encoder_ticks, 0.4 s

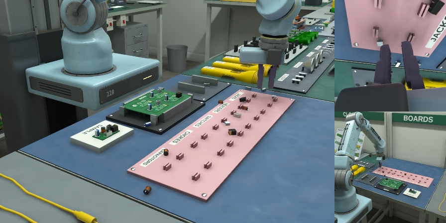R joints -24 45 -20 98 9 48 46, 590 93 41, 0 0 -100, -92 -40 1, 15. Torso joints 487. Base. Camera 839 -766 319, -50 78 -38, 84 54 0
1778,2559,1815,3162,2150,2596,2571,15,487,0,0,2048

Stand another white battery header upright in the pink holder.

1761,2604,1800,3101,2170,2623,2637,15,487,0,0,2048
